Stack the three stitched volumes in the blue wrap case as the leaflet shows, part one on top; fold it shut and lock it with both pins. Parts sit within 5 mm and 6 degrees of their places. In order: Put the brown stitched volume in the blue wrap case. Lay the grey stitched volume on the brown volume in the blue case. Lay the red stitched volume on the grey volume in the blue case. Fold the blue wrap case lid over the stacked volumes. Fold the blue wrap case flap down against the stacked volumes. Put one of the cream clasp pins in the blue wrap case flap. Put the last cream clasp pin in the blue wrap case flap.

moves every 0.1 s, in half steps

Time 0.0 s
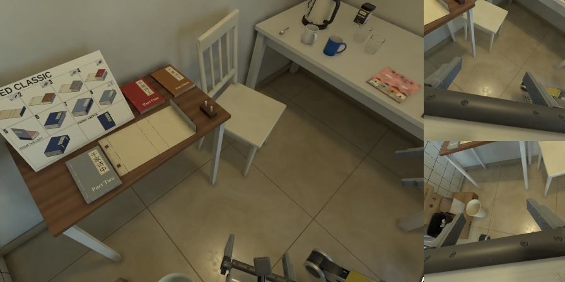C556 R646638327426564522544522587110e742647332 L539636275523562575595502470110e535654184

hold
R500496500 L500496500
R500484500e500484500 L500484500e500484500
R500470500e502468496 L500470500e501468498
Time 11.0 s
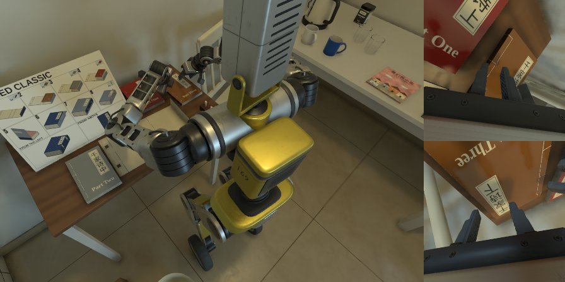C556 R484696482453582531420475446052e581643456 L464696463499586551533452582023e441658367

R494534495498498499500 L505538503
R491526491 L510526507
R487514486500500500500 L514514512
R484504483 L517502515
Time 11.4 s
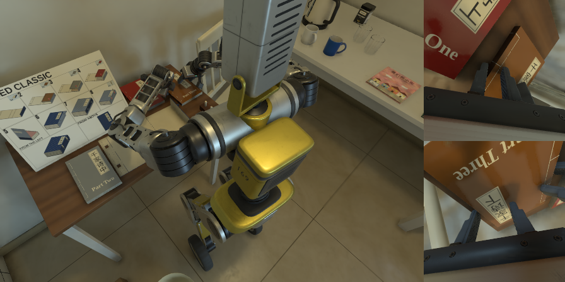C556 R483701481454583532419476446054e580645455 L465702464499587550534453582024e443660367

R482482482 L520482514
R482462482 L520462514
R482462482 L519460512
hold
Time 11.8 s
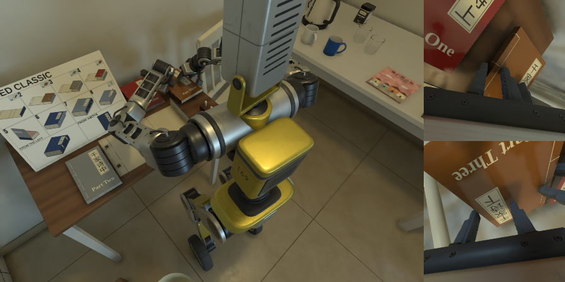C556 R483697481456583533419478446054e579643456 L465698464497587549534455583025e443658369

hold
hold
hold
R482458457495494506500 L517456488507508495500
R478426428495492506500 L513424462505516494500
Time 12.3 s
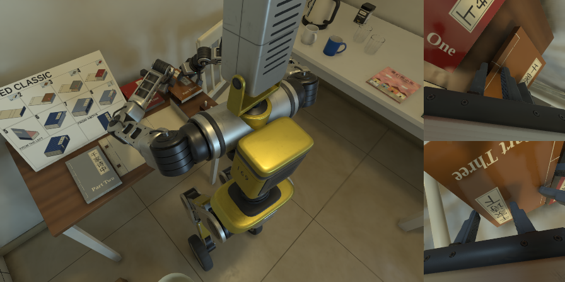C556 R483696480456584533418478446054e579642456 L465697464498587548534455583025e442657368

R468418408496492507500 L502416443505518494500
R459434400495492504500 L491432435505518494500
R449448393495492506500 L484448427505516494500
R448462386495492506500 L480464420505516494500e450488421
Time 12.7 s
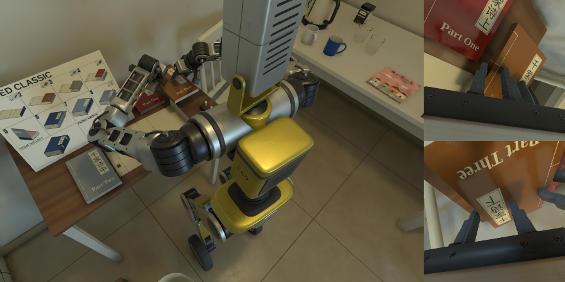C556 R478681462455584531420478444055e574637457 L459681447504587549544455578025e430653356

R450480382495492506500 L483480415505516494500
R453496382496492507500 L485494414505514494500
R458510380 L491512412505514494500
R467524380495492506500 L497526413504514493500
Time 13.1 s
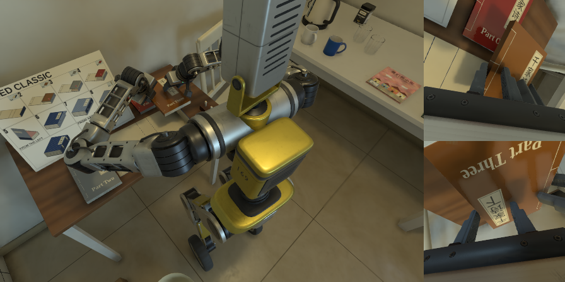C556 R471680441454583531421479442055e562639454 L452681426508587548551455573025e422651335

R476538384 L509538417504512493500
R486548392 L517548423505510494500
R493556395494494508500 L524560427505510494500
R498560407 L528564436505510494500
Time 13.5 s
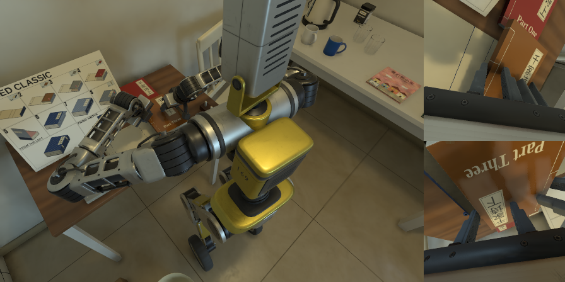C556 R471691421454584530422479441055e553646449 L451692407511587547555455570025e421649313

R495554435494494508500 L528556463
R490542466 L522542491
R494522486 L514524503
R499504493 L508508502
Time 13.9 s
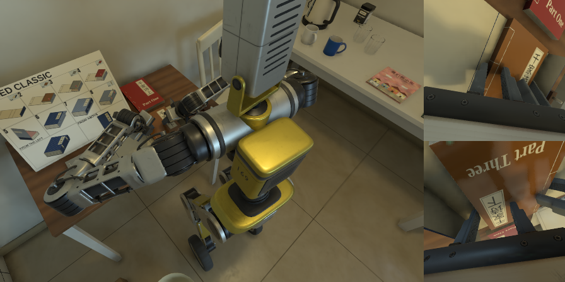C556 R472701415453583529423478440054e552651446 L452701401512587548557455569024e422649307

R504500497 L504500497
R508498502 L500500496
R507480504
R503460504 L502500501
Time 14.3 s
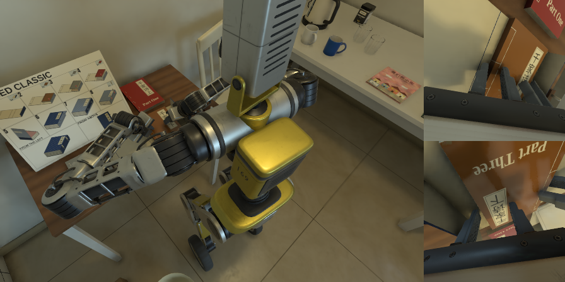C556 R473699415451583527425475439052e555651448 L452701400515586549556452568023e423648305

R499446502 L520498514
R499442502 L537500528
R500462500 L534500526
L520500514
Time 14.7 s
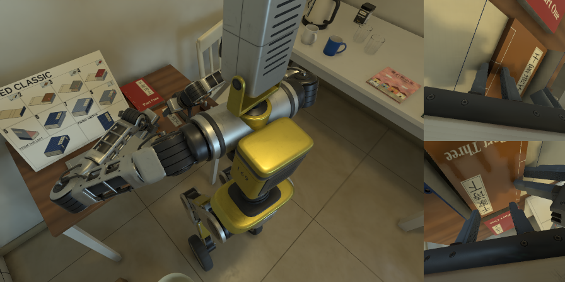C556 R473689416451583526425474439052e554646449 L457701404515586549556452567023e423653311

L512500508
R500500500 L508494506
L498472499e491482500
L488450492
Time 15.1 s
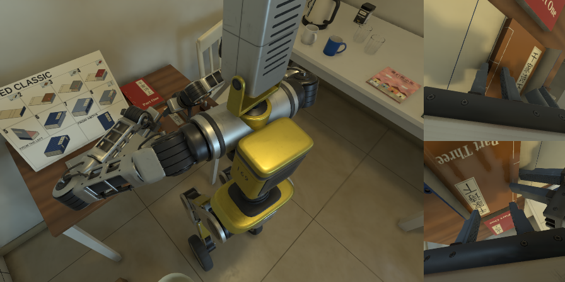C556 R473689415451583526425474439052e554646449 L459699406515586549556452567023e423653312

L489464490
hold
L500500500
hold
B500500501
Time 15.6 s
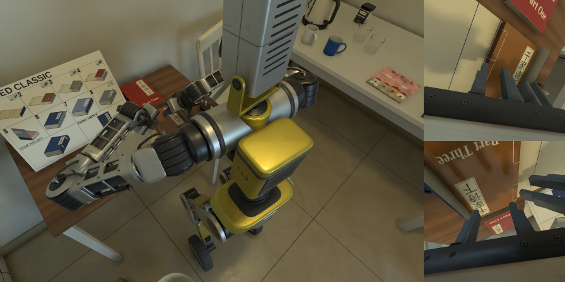C556 R473689415451583526425474439052e554646449 L458694404515586549556452567023e422650311

B501500507
B502500519
L498500499 B504500533
R498500499 B506500545
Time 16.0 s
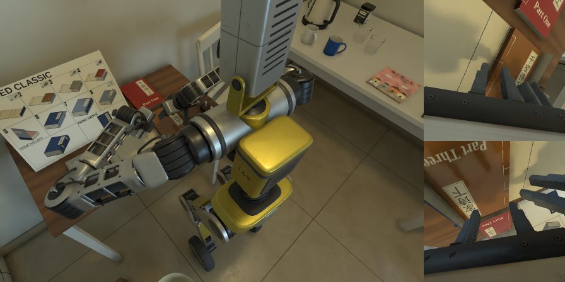C556 R468688411449583523429474434052e548646450 L453694399511586550551452571023e423650305

L498500499 B507500556
R498500499 B508501564
B509501570
B510501574
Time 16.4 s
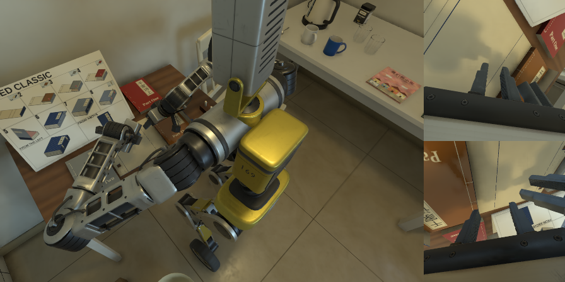C556 R453689398445583512444474422052e525646452 L441694383501586551536452580023e430649286

R500500500 B510500575
L501500498 B509500573
B508501568
L500500500 B507501561
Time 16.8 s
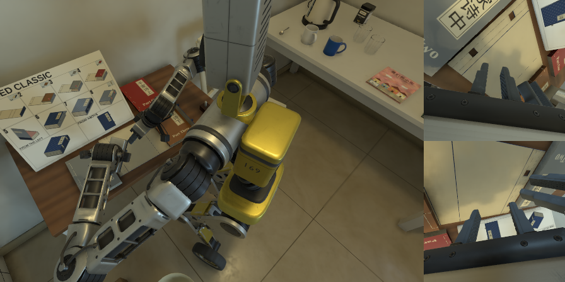C556 R443689382444583502460474412052e499646448 L434694365491586550520452585023e443649266

B507500551
B505500540
B504500528
R502500501 B502500514
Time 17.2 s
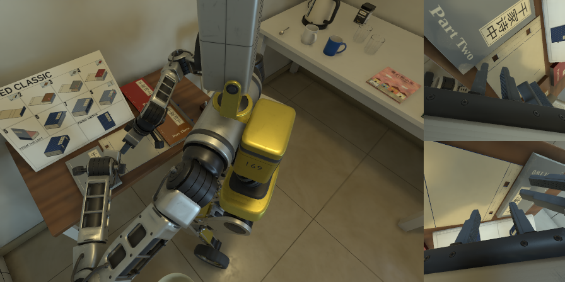C556 R437688370444583494472475408052e485646444 L430694352485586549508452587023e453649255

R501500503 L501500503
hold
hold
hold
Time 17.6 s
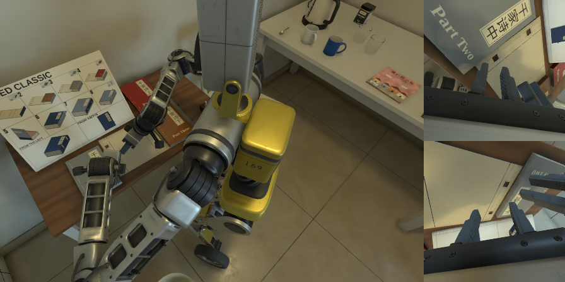C556 R437689371444583494472474408052e485646444 L430694353485586549509452587023e453650255

R485504499484518492511 L493502496499496493505
R468506497469538482500 L485502490499490488500
R462510496464544477500 L481502488498488486500
R462508494463544479500 L484502487499488484500
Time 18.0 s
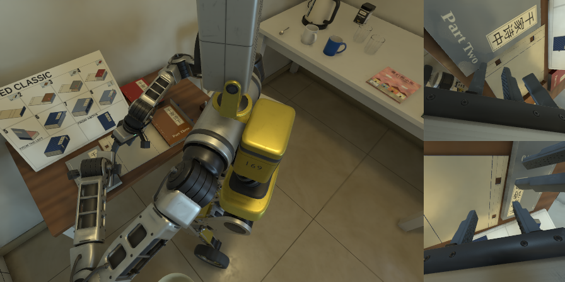C556 R430690370453588489445462425063e485649442 L427695351489587547498452588028e453649255

R464508495463546479500 L486504488499488484500
R462506494463546479500 L488504485499488484500
R462506494463544479500 L489502486502490483500
R462506494463544481500 L492500485502490483500
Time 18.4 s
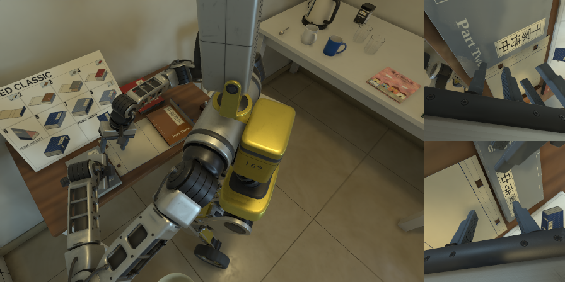C556 R422691369462590479419457461063e485654438 L425695348496588547485453587028e453648255

R461504493463544481500 L492502485502490483500
R461504493463544479500 L493502483502490483500
R461504493463544479500 L493500483503490481500
R460506495463544479500 L494500481504490479500
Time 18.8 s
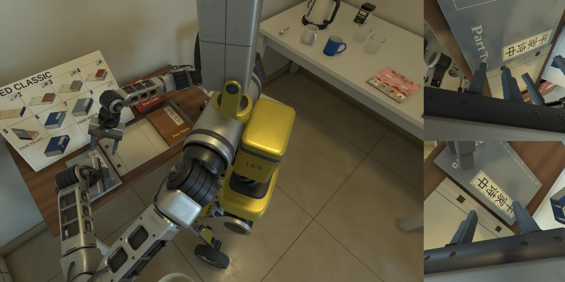C556 R414692367467588465406466502063e485657434 L423695344505587549472454584028e454647253

R461504493463544479500 L496500482506490480500
R461504493465544480500e501518471 L497500483505492482500
R458502494464544482500 L498498481505492482500
R458504494463544481500 L497498479507492481500
